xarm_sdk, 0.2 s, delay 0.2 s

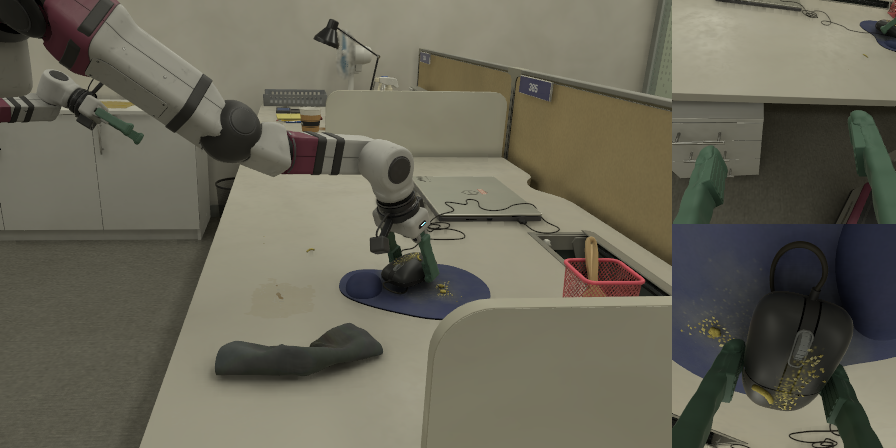R 554 -471 37, 40 -3 -92, 8 100 1, 62. L 494 307 173, 49 -71 -50, -63 -69 36, 100. Camera -263 -992 435, 72 62 -32, 65 -76 2
right.set_servo_cartesian([554.5, -471.2, 36.8, 179.6, 23.8, 175.2])
right.set_gripper_position(531)
left.set_servo_cartesian([494.2, 307.5, 172.8, 144.3, -51.8, -12.7])
left.set_gripper_position(850)

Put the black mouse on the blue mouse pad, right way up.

right.set_servo_cartesian([553.8, -472.1, 23.4, 180.1, 23.9, 175.4])
right.set_gripper_position(457)
left.set_servo_cartesian([494.0, 307.8, 172.8, 144.2, -51.8, -12.7])
